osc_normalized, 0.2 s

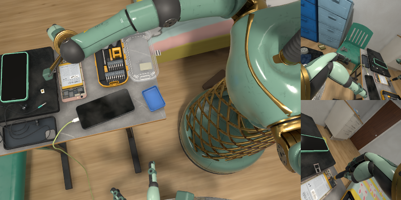R 546 -232 114, 5 -14 -99, 34 -93 15, 4, tips 13 31 104, 20 49 105, 6 47 105. L 425 166 212, 19 -87 -45, -88 -35 32, 81, tips 13 10 103, 18 -89 104, 3 -89 105. Camera 398 200 853, -7 -29 -95, -97 22 0

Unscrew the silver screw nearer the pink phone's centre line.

[0.000, 0.002, -0.006, 0.000, 0.000, 0.000, 1.00, 0.000, 0.000, 0.000, 0.000, 0.000, 0.000, 0.000, 0.000, 0.000, 0.000, 0.000, 0.000, 0.000, 0.000, 0.000, -1.00, 0.000, 0.000, 0.000, 0.000, 0.000, 0.000, 0.000, 0.000, 0.000]
